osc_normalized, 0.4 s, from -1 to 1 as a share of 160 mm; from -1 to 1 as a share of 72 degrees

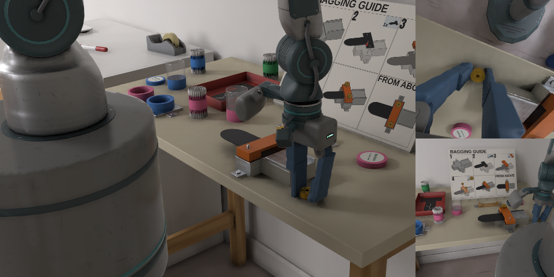R 370 -214 12, 0 0 -100, 8 100 0, 26. Camera -360 -749 514, 63 67 -40, 71 -70 -6

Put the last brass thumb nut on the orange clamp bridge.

[0.002, 0.001, 0.021, 0.001, 0.001, 0.014, 0.65]
